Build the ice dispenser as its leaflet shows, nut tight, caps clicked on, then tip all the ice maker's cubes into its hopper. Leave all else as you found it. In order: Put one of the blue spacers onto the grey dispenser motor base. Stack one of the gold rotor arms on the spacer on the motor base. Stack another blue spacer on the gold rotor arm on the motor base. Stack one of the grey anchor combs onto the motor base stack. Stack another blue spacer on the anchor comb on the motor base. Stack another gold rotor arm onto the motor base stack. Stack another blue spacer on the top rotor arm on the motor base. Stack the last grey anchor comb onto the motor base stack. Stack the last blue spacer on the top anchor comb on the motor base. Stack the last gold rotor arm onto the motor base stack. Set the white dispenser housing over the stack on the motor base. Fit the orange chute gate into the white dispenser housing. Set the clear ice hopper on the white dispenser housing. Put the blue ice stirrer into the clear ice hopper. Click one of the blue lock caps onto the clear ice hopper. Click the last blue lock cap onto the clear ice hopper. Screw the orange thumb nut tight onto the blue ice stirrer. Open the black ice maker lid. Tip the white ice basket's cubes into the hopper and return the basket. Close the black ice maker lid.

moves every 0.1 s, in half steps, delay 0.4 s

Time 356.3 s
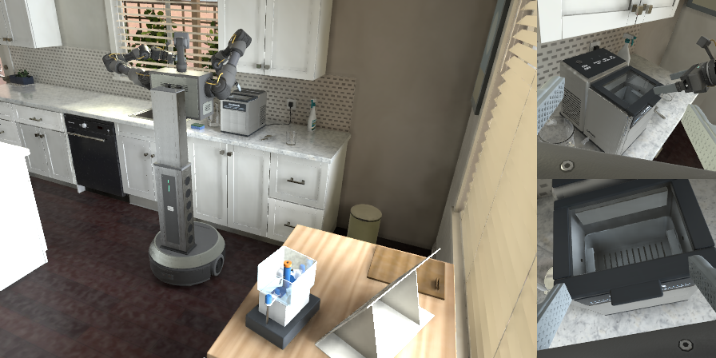C526 R445652951529569566591500459110e464563894 L357609972596521517518500402109e236613932

hold
hold
R502500498
hold
hold
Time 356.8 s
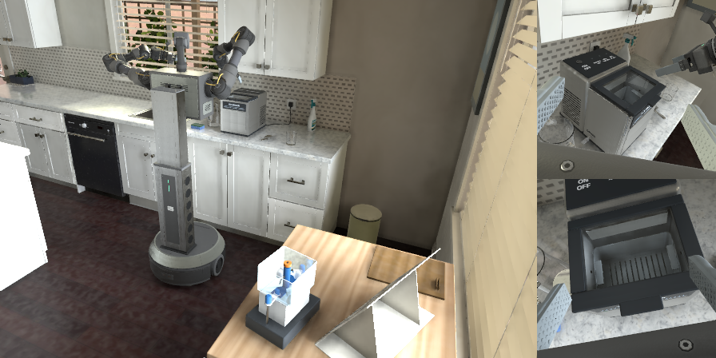C526 R446641954529571565591500460110e470558884 L357609972596521517518500402109e236613932

hold
hold
hold
hold
hold
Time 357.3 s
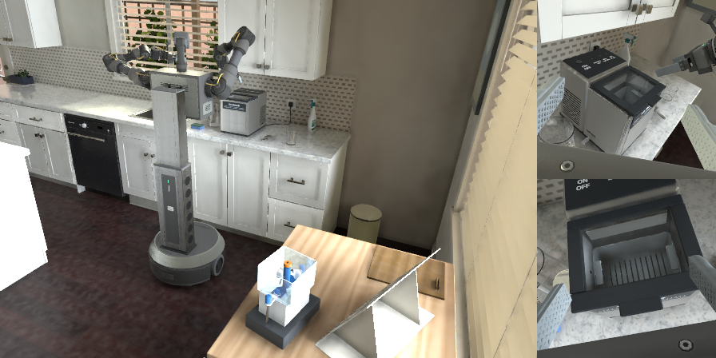C526 R447641954529571565591500460110e470558884 L357609972596521517518500402109e236613932

hold
hold
hold
hold
hold
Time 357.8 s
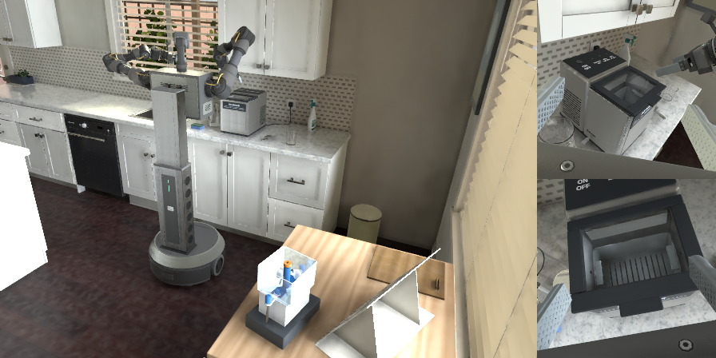C526 R447641954529571565591500459110e470558884 L357609972596521517518500402109e236613932

hold
hold
hold
hold
hold
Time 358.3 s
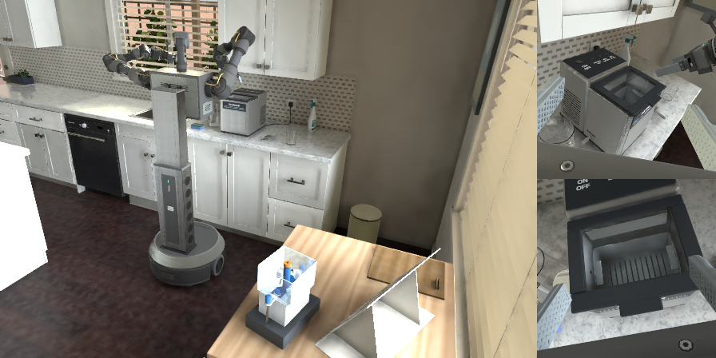C526 R447641954529571565591500459110e470558884 L357609972596521517518500402109e236613932

done
